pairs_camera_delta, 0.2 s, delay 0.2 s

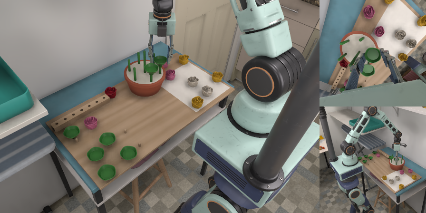R 3 -194 1083, -3 69 72, 100 1 3, 54. Base. Camera 1586, 3 -70 -72

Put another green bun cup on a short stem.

position x=+2 y=+2 z=+1 rotation rx=-0.3 ry=+0.5 rz=-0.5 grip=+16 | base forward=+0 left=+0 turn_left=+0.0
